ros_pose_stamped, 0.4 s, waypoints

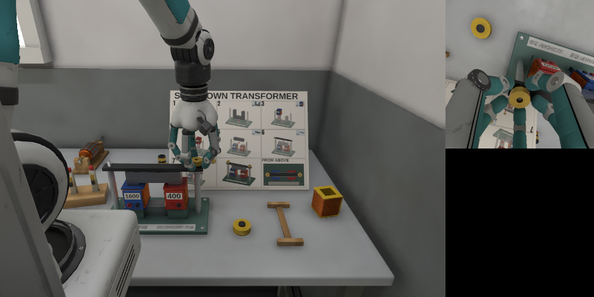R 423 -174 168, 1 0 -100, 60 80 0, 34, tips 0 -25 146, 24 -7 147, 15 20 147, -15 20 146, -24 -8 147. Base. Camera -178 -231 486, 90 -1 -43, 0 -100 1
pose: {position: {x: 0.4227, y: -0.1742, z: 0.1681}, orientation: {x: 0.316, y: 0.949, z: 0.000, w: 0.004}}
gripper: {position: 0.0338}
thumb: {thumb_x: 0.0000, thumb_y: -0.0253, thumb_z: 0.1464}
index: {index_x: 0.0235, index_y: -0.0073, index_z: 0.1468}
middle: {middle_x: 0.0146, middle_y: 0.0199, middle_z: 0.1467}
ring: {ring_x: -0.0145, ring_y: 0.0199, ring_z: 0.1464}
little: {little_x: -0.0240, little_y: -0.0076, little_z: 0.1469}
base: {forward: 0.0000, left: 0.0000, turn_left: 0.000}

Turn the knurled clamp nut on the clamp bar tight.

pose: {position: {x: 0.4236, y: -0.1743, z: 0.1682}, orientation: {x: -0.102, y: 0.995, z: 0.002, w: 0.003}}
gripper: {position: 0.0328}
thumb: {thumb_x: 0.0000, thumb_y: -0.0246, thumb_z: 0.1465}
index: {index_x: 0.0233, index_y: -0.0073, index_z: 0.1469}
middle: {middle_x: 0.0142, middle_y: 0.0194, middle_z: 0.1462}
ring: {ring_x: -0.0148, ring_y: 0.0201, ring_z: 0.1465}
little: {little_x: -0.0235, little_y: -0.0074, little_z: 0.1460}
base: {forward: 0.0004, left: 0.0001, turn_left: 0.000}
